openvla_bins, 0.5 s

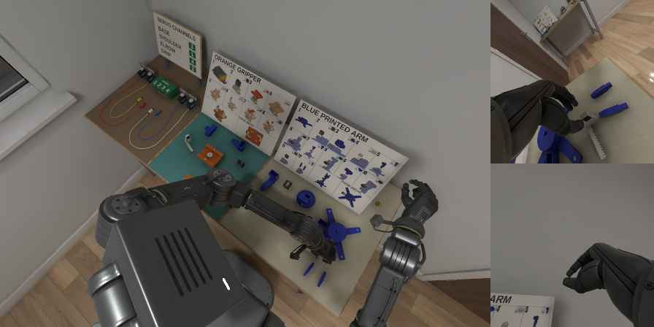R 436 56 686, 18 -52 84, 66 -57 -49, 0, tips 13 31 104, 13 47 105, 5 37 62, -8 33 55, -18 33 50. L 265 326 915, 4 43 90, -89 -40 23, 25, tips 12 -21 104, 20 -58 105, 5 -58 105, -9 -34 55, -18 -33 50. Base. Camera 1049, -4 -43 -90

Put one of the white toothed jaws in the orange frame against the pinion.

128 128 128 128 128 128 0 128 128 128 128 128 128 128 128 128 128 128 128 128 128 128 129 138 147 128 129 130 79 128 128 128 128 128 128 128 128 128 128 128 128 128 128 128 128 128 128
